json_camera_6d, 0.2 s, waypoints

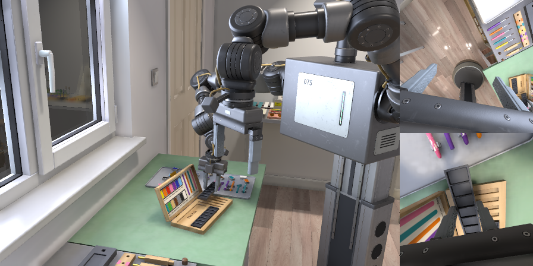R 46 223 1635, -7 95 31, 92 19 -36, 39. L 76 56 849, -2 96 29, -53 -25 81, 110. Base. Camera 756, 2 -96 -29
{"right": {"position": [0.046, 0.223, 1.635], "rotation": [0.396, -0.256, 0.882, 0.916, 0.186, -0.357], "gripper": 0.039}, "left": {"position": [0.076, 0.056, 0.849], "rotation": [-0.848, 0.139, -0.512, -0.530, -0.254, 0.809], "gripper": 0.110}, "base": [0.000, 0.000, 0.000]}

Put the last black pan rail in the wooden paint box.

{"right": {"position": [0.017, 0.236, 1.585], "rotation": [0.417, -0.252, 0.873, 0.906, 0.192, -0.377], "gripper": 0.035}, "left": {"position": [0.076, 0.056, 0.848], "rotation": [-0.848, 0.139, -0.512, -0.530, -0.255, 0.809], "gripper": 0.110}, "base": [0.000, 0.000, 0.000]}
